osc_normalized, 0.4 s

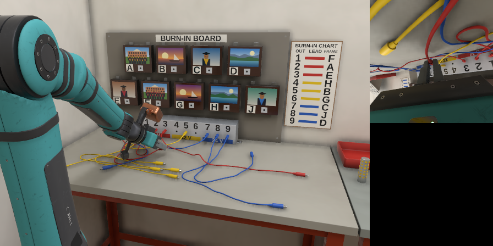R 623 83 838, 78 -26 -58, 31 95 -1, 10. Camera -325 -465 1277, 86 41 -30, 43 -90 -1

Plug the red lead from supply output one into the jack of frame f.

[0.273, 0.276, 0.451, 0.012, 0.040, 0.307, 1.00]
